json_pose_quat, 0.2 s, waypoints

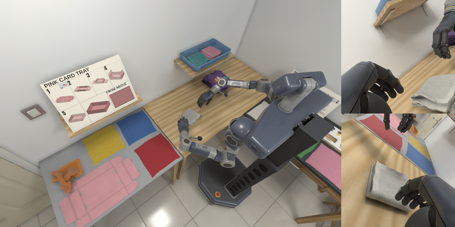R 516 -17 74, 2 24 -97, 4 97 24, 62, tips 15 8 124, 21 86 125, 4 85 125, -13 86 121, -28 88 109. L 422 254 121, 42 -41 -81, -73 37 -57, 35, tips 15 -22 124, 21 -72 125, 4 -72 125, -13 -73 122, -28 -75 109. Base. Camera -67 754 1225, 47 -34 -81, -56 -83 2
{"right": {"position": [0.516, -0.017, 0.074], "rotation": [0.006, 0.022, 0.993, 0.119], "gripper": 0.062, "thumb": [0.015, 0.008, 0.124], "index": [0.021, 0.086, 0.125], "middle": [0.004, 0.085, 0.125], "ring": [-0.013, 0.086, 0.121], "little": [-0.028, 0.088, 0.109]}, "left": {"position": [0.422, 0.254, 0.121], "rotation": [0.085, -0.474, 0.824, -0.299], "gripper": 0.035, "thumb": [0.015, -0.022, 0.124], "index": [0.021, -0.072, 0.125], "middle": [0.004, -0.072, 0.125], "ring": [-0.013, -0.073, 0.122], "little": [-0.028, -0.075, 0.109]}, "base": [0.000, 0.000, 0.000]}

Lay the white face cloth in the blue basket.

{"right": {"position": [0.521, 0.016, 0.068], "rotation": [0.007, -0.027, 0.992, 0.125], "gripper": 0.064, "thumb": [0.015, 0.007, 0.124], "middle": [0.004, 0.086, 0.125], "ring": [-0.013, 0.087, 0.121], "little": [-0.027, 0.088, 0.109]}, "left": {"rotation": [0.084, -0.473, 0.824, -0.299], "thumb": [0.015, -0.021, 0.124], "little": [-0.027, -0.075, 0.109]}}
